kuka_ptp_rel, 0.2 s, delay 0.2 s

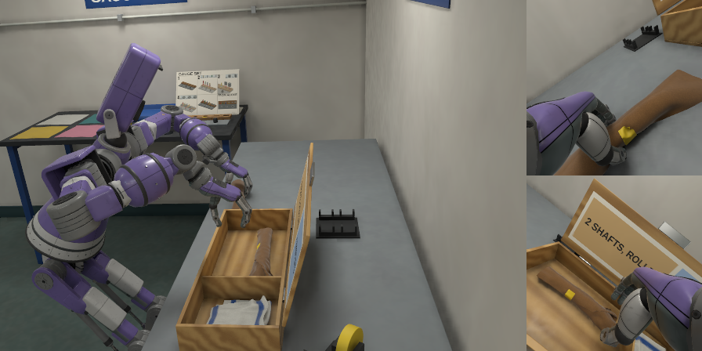R joints 138 74 -91 121 -105 72 -135, 509 -270 1033, 5 0 -100, 100 8 5, 52, tips 15 13 124, 21 80 125, 4 80 126, -12 80 122. L joints 135 83 -118 135 48 -57 66, 443 269 875, 0 -6 -100, -100 0 0, 33, tips 15 -21 125, 21 -70 126, 4 -68 126, -13 -65 122. Torso joints 365. Base. Camera 745 -1437 1628, -11 92 -37, 99 9 -6

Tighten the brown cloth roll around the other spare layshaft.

R: GRIP(51.6)
L: GRIP(17.2)
L: SET_thumb({thumb_x 0.0, thumb_y 2.3, thumb_z 0.1})
L: SET_index({index_x 0.0, index_y 3.5, index_z -0.5})
L: SET_middle({middle_x 0.0, middle_y 1.3, middle_z -0.3})
L: SET_ring({ring_x 0.3, ring_y 2.5, ring_z 0.2})
